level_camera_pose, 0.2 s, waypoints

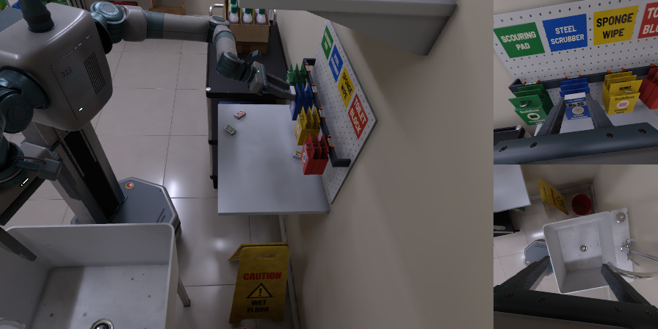R -349 568 287, 0 100 0, -29 0 -96, 128. L 210 715 931, 90 42 5, 6 0 -100, 49. Base. Camera 974, 5 78 62, 100 -7 0
R413642322500600500471500404128 L552679483590542505506500400049 B500500500

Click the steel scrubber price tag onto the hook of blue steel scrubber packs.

L553679483591542505506500400039
